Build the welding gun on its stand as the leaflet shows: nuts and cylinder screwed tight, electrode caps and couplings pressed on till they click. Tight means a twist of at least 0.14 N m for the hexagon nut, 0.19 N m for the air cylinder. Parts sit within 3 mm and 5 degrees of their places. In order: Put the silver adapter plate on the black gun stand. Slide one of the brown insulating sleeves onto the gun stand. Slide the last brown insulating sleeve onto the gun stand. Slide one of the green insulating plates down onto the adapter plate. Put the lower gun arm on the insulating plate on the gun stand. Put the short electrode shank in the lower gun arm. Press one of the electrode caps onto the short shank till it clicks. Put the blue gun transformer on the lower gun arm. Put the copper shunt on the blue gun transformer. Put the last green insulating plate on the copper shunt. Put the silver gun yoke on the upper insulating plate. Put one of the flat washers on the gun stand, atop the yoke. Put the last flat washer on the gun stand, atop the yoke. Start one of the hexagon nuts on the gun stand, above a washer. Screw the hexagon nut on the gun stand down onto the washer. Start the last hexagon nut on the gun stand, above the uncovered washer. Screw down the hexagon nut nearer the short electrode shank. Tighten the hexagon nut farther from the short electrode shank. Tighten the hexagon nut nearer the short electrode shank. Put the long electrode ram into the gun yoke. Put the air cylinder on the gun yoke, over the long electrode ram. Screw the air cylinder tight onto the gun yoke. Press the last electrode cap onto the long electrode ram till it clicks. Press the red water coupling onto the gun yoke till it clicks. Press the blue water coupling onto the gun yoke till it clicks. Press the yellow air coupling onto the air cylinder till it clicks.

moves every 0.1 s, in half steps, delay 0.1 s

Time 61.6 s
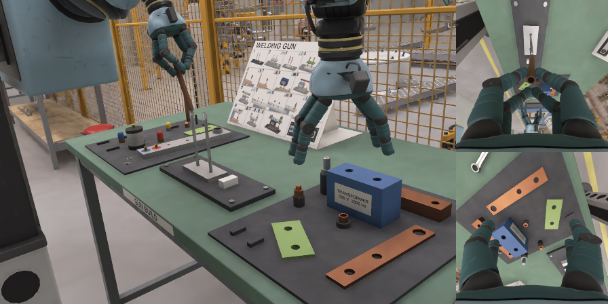C520 R542551399500600500400500494112t519434631i519566631m481566631r481434631e505479334 L474528492524593473581496558007t518511631i519487631m481494630r481506630e403490556

hold
hold
L501498496505500503500
L506496492509500509500
L510496485517500514500
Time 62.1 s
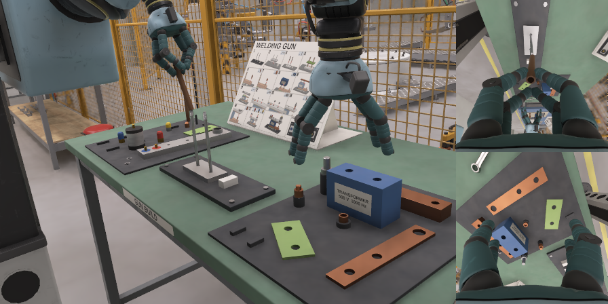C520 R542551399500600500400500494112t519434631i519566631m481566631r481434631e505479334 L474528492524593473581496558007t518510631i519487631m481494630r481506630e404490556

L515498482519500518500
L519498477522500521500
L519498477524500522500
L517500480522500521500
